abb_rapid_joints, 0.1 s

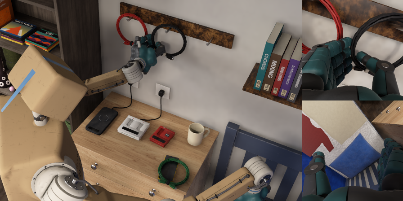R joints 54 15 59 17 -111 -82, 662 -241 258, 0 0 -100, 0 100 0, 156, tips 0 -96 181, 43 93 184, 14 93 184, -14 93 184, -43 93 184. L joints 12 43 112 -28 -77 167, 581 609 468, 61 79 -9, 78 -56 28, 11, tips 0 24 179, 43 -12 184, 14 -12 184, -14 -12 184, -43 -12 184. Torso joints 718. Camera 44 -884 1542, 25 70 -67, 95 -31 4
T_ROB_R: MoveAbsJ [53.7,14.7,58.8,16.8,-110.8,-81.8], vmax, fine, tool0;
T_ROB_R: g_MoveTo 156.4;
T_ROB_R: Set_thumb [0.0,-95.8,180.6];
T_ROB_R: Set_index [42.7,92.9,183.7];
T_ROB_R: Set_middle [14.2,92.9,183.7];
T_ROB_R: Set_ring [-14.2,92.9,183.7];
T_ROB_R: Set_little [-42.7,92.9,183.7];
T_ROB_L: MoveAbsJ [12.2,43.4,112.2,-28.0,-77.4,167.5], vmax, fine, tool0;
T_ROB_L: g_MoveTo 10.6;
T_ROB_L: Set_thumb [0.0,24.5,178.9];
T_ROB_L: Set_index [42.7,-11.9,183.7];
T_ROB_L: Set_middle [14.2,-12.0,183.7];
T_ROB_L: Set_ring [-14.2,-11.8,183.6];
T_ROB_L: Set_little [-42.7,-11.9,183.7];
Set_torso [718.0];

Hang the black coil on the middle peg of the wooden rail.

T_ROB_L: MoveAbsJ [12.2,43.4,112.2,-28.0,-77.4,167.6], vmax, fine, tool0;
T_ROB_L: g_MoveTo 0.0;
T_ROB_L: Set_thumb [0.0,18.5,177.4];
T_ROB_L: Set_index [42.7,-9.4,182.7];
T_ROB_L: Set_middle [14.2,-10.0,182.7];
T_ROB_L: Set_ring [-14.2,-9.3,182.6];
T_ROB_L: Set_little [-42.7,-9.9,182.7];
